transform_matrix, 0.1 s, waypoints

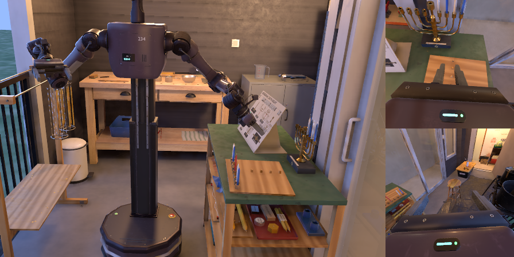R 493 -266 455, 77 54 -34, 58 -81 3, 110. L 351 624 209, -1 71 -70, 100 1 0, 24. Base. Camera 1841 308 725, -95 0 -33, -2 100 4
right matrix: 0.259 0.579 0.773 0.493 0.217 -0.815 0.538 -0.266 0.941 0.028 -0.337 0.455; gripper: 0.110
left matrix: -0.010 1.000 -0.006 0.351 0.704 0.011 0.710 0.624 0.710 0.003 -0.704 0.209; gripper: 0.024
base: 0.000 0.000 0.000

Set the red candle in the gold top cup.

right matrix: 0.258 0.579 0.773 0.493 0.216 -0.815 0.538 -0.265 0.942 0.028 -0.336 0.456
left matrix: -0.032 0.999 -0.037 0.376 0.707 0.049 0.705 0.536 0.706 -0.004 -0.708 0.173
